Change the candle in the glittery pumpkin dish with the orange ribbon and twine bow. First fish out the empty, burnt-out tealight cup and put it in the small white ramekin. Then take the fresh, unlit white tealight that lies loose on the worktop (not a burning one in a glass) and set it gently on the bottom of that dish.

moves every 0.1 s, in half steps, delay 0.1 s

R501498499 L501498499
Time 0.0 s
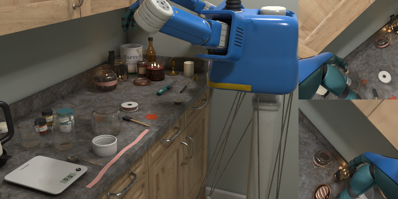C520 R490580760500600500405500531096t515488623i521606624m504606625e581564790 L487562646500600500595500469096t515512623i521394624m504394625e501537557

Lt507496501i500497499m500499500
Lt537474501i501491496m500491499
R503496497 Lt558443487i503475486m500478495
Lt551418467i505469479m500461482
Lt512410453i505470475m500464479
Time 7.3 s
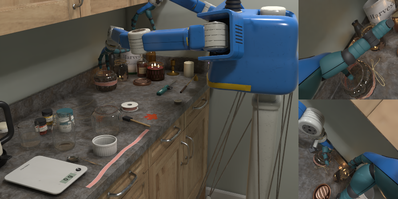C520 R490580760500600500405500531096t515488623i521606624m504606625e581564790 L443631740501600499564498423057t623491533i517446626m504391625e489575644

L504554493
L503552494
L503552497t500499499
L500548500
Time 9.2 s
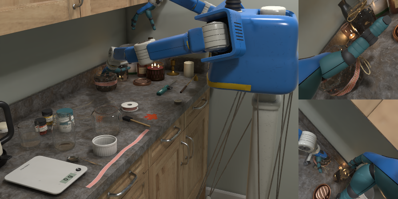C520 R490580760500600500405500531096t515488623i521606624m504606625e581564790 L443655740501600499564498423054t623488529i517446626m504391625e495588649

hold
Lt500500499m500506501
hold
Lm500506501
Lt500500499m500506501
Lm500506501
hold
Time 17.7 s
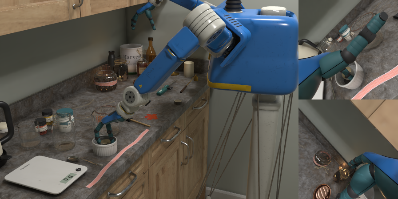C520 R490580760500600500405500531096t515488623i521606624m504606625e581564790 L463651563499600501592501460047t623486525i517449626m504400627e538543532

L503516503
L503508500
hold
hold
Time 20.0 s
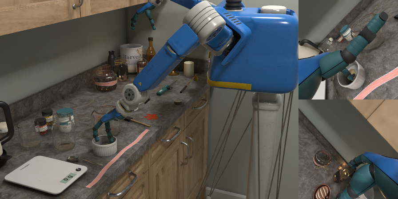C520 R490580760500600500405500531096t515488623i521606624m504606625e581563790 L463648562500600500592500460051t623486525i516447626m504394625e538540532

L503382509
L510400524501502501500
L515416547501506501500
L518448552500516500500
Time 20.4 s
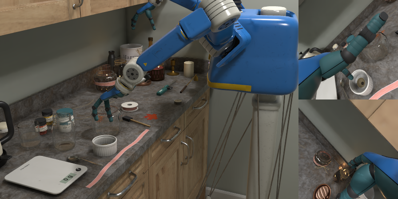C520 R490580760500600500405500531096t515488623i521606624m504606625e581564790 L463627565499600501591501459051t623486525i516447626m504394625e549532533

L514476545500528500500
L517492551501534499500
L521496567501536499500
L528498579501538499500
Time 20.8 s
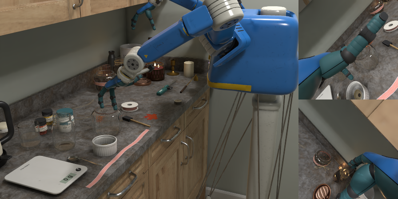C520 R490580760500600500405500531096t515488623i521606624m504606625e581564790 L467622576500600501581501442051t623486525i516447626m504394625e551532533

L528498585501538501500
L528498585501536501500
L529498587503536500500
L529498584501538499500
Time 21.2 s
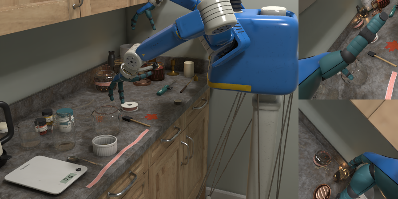C520 R490580760500600500405500531096t515488623i521606624m504606625e581564790 L472622594500600502563501422051t623486525i516447626m504394625e547535533

L528496585503538500500
L526496584501536501500
L526498581500536500500
L528498577500538500500
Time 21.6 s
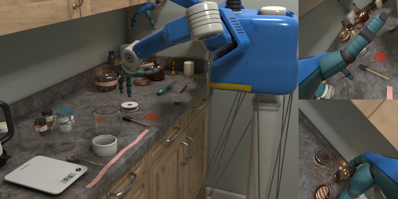C520 R490580760500600500405500531096t515488623i521606624m504606625e581564790 L477622611500600502540502408051t623486525i516447626m504394625e538540533

L525498568503536500500
L528498562503536500500
L529496558503536500500
L533496563500536500500
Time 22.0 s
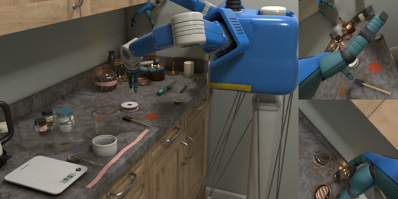C520 R490580760500600500405500531096t515488623i521606624m504606625e581564790 L482622626501600503515503401051t623486525i516447626m504394625e527546535

L540498570500534500500
L553498577501530501500
L567498583503528500500e436528540
L576496583501528499500
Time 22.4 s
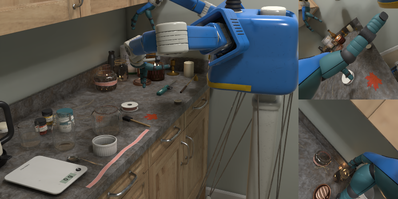C520 R490580760500600500405500531096t515488623i521606624m504606625e581564790 L492622640501600503491503400051t623486525i516447626m504394625e515553540

L583496578500528500500
L584498571501530501500
L580498564503532500500
L570502554501534499500
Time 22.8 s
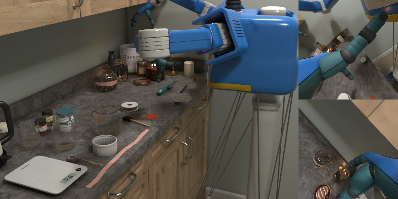C520 R490580760500600500405500531096t515488623i521606624m504606625e581564790 L508622656502600503470503405051t623486525i516447626m504394625e501559550

L562508546500534500500e447524569
L558520547501524501500
L558534550
L555550550501502499500
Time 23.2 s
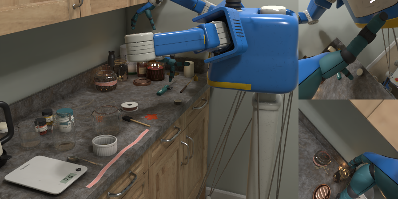C520 R490580760500600500405500531096t515488623i521606624m504606625e581563790 L520625667502600503452504412051t623486525i516447626m504394625e490564564

L545558546
L531558537
L521550527
L514532514
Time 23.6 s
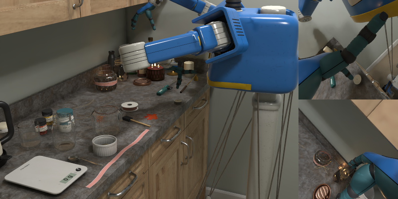C520 R490580760500600500405500531096t515488623i521606624m504606625e581564790 L529637676503600503452504413051t623486525i516447626m504394625e484576578

L507512504
hold
hold
hold
hold
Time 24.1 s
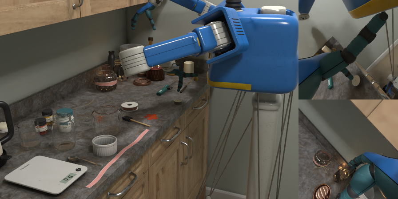C520 R490580760500600500405500531096t515488623i521606624m504606625e581564790 L530640678503600503452504412051t623486525i516447626m504394625e484580581

hold
L501498496
hold
L501498496
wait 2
Lm500496500
Lm500495499
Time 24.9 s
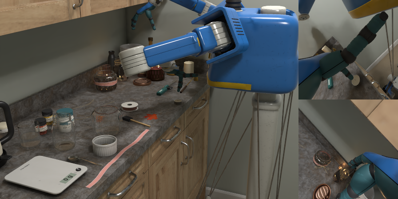C520 R490580760500600500405500531096t515488623i521606624m504606625e581564790 L530640677503600503452504412051t623486525i516447626m504394625e484580580

Lm500495499
Lm500496499
hold
Lm500498500
Lm500498500
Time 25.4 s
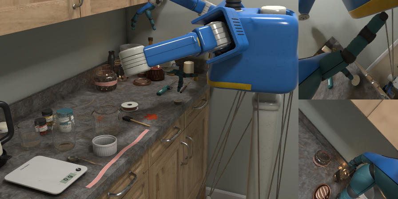C520 R490580760500600500405500531096t515488623i521606624m504606625e581564790 L530640677503600503452504412055t623486525i516447626m504386624e484580580

hold
Lm500499500
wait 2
L497522497
L493544499500498503500
L490552499
L493548499
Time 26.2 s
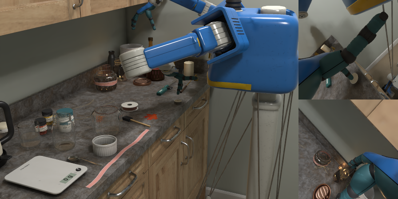C520 R490580760500600500405500531096t515488623i521606624m504606625e581564790 L529645677502600503452504412055t623486525i516447626m504385624e485583580

L494540497
L499530499
L501524499
L503520497
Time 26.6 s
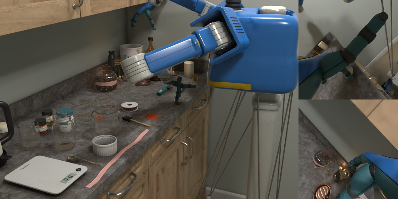C520 R490580760500600500405500531096t515488623i521606624m504606625e581564790 L527654677502600503453504412055t623486525i516447626m504385624e486588580

L501512499
hold
hold
hold
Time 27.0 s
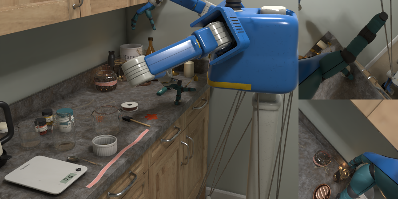C520 R490580760500600500405500531096t515488623i521606624m504606625e581564790 L527657678502600503453504412055t623486525i516447626m504385624e487590580

Lm500506501
hold
Lm500506501
Lm500506501
Lm500506501
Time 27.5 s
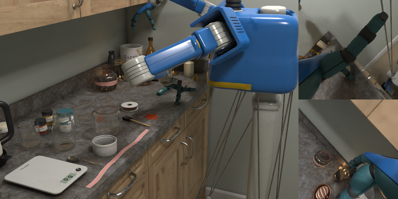C520 R490580760500600500405500531096t515488623i521606624m504606625e581564790 L527657678502600503453504412052t623486525i516447626m504392625e487590580

Lm500506501
Lm500506501
Lm500506501
hold
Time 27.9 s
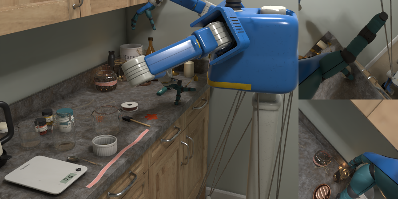C520 R490580760500600500405500531096t515488623i521606624m504606625e581564790 L527657678502600503453504412049t623486525i517448626m504397626e487590580

Li499498501
Li499497501m500503500
hold
hold
L501482496
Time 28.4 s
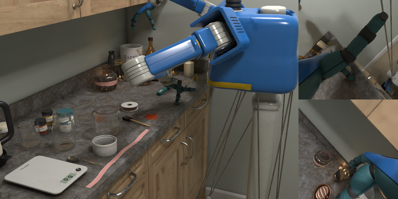C520 R490580760500600500405500531096t515488623i521606624m504606625e581564790 L527657678502600503453504412048t623486525i517448626m503398626e487590580

L500464497m501503500
L501444499
L501434499
L503438497
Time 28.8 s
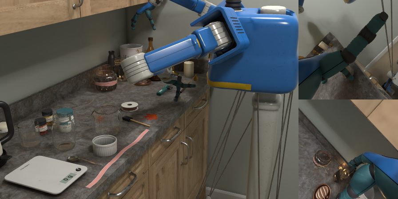C520 R490580760500600500405500531096t515488623i521606624m504606625e581564790 L527651677502600503453504412048t623486525i517448626m504399626e486586580

L503450497
L501472499
L501488499
hold
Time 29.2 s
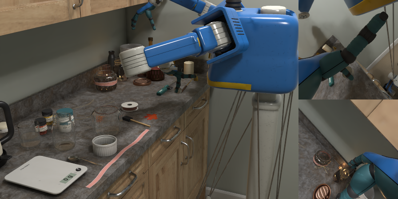C520 R490580760500600500405500531096t515488623i521606624m504606625e581564790 L527641677502600503453504412048t623486525i517448626m504399626e485580579

hold
L483488511500492500500
L462474527500484500500
L440462542500478500500
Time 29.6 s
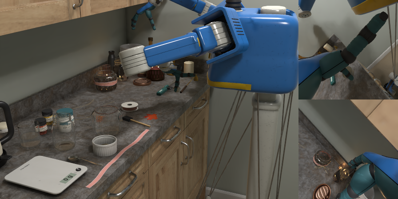C520 R490580760500600500405500531096t515488623i521606624m504606625e581564790 L525639679502600503456503410048t623486525i517448626m504399626e484580580

L430456552499474501500
L425454557499472501500e484468535
L420454559500474500500
L417458559500476500500
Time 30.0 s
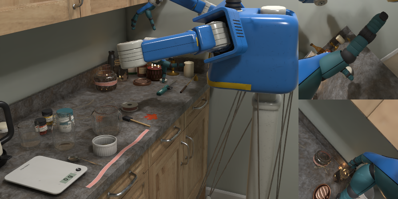C520 R490580760500600500405500531096t515488623i521606624m504606625e581564790 L510631690501600502473502404048t623486525i517448626m504399626e482575586

L419464557500474500500
L420472556499472501500
L425480555499470501500
L426486553500468503500
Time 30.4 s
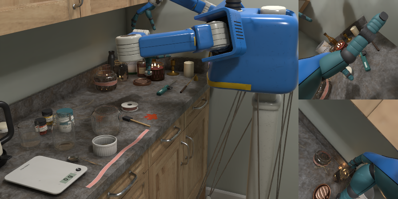C520 R490580760500600500405500531096t515488623i521606624m504606625e581564790 L493625702501600501491501400048t623486525i517448626m504399626e480571595

L430490549501466501500
L427494552501466501500e498496552
L422496555499466501500e500492559
L419500557499466501500e502496568
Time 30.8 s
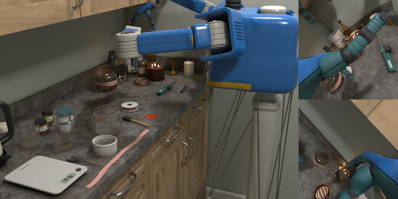C520 R490580760500600500405500531096t515488623i521606624m504606625e581563790 L477623714501600501515501401048t623486525i517448626m504399626e479570605

L416500560500466503500e506502572
L415500562500466503500e511500579
L415500562500466503500
L416500560499468501500
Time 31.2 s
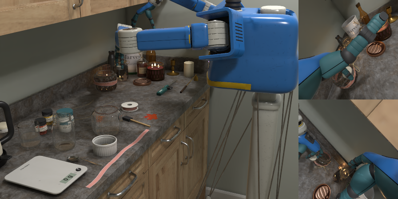C520 R490580760500600500405500531096t515488623i521606624m504606625e581563790 L459624727501600500539499408048t623486525i517448626m504399626e480570620

L419498557500470503500
L433498546500474503500
L453500532500482503500
L477498514501490501500
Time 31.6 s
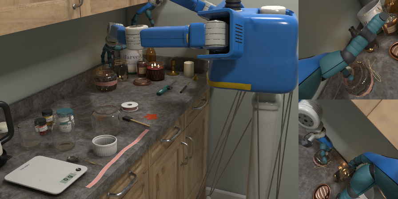C520 R490580761500600500405500531096t515488623i521606624m504606625e581564790 L444624738501600499556498418048t623486525i517448626m504399626e486570639

hold
L500496494
hold
Lm500502500
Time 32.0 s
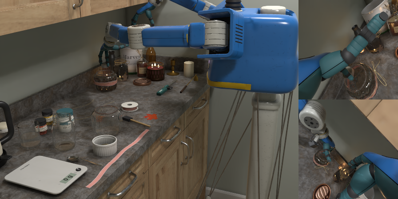C520 R490580760500600500405500531096t515488623i521606624m504606625e581564790 L442624740501600499559499419048t623486525i517448626m504399626e488570643

hold
L503500497
L503516497
L503536497
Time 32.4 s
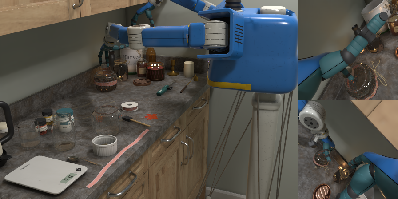C520 R490580760500600500405500531096t515488623i521606624m504606625e581564790 L442625740501600499559499419048t623486525i516448626m504399626e488570643

L504548496
L504552496
L504556496
L503558494e513526513
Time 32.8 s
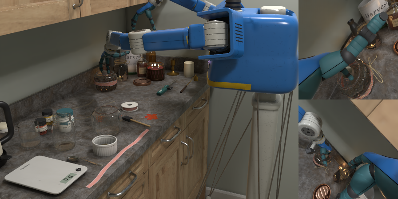C520 R490580760500600500405500531096t515488623i521606624m504606625e581564790 L442636740501600499559499419048t623486525i516448626m504398626e489576644

L503558494
L503552497
L501548499
L501538499
